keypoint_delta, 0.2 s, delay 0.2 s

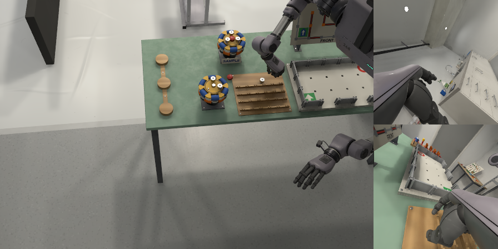R 488 1697 1332, 0 100 0, 91 0 -41, 21, tips 15 21 124, 23 72 126, 5 43 75, -11 40 66, -27 37 59. L 478 1461 610, -44 65 -62, 64 71 29, 96, tips 15 12 123, 26 -105 124, 5 -106 125, -16 -106 122, -40 -102 103. Base. Camera 2556, 1 86 51, 100 -1 0

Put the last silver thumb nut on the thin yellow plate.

R490498496496500503504500499t500500500i500500500m500500500r500501499l500500500 L500500500 B500500500
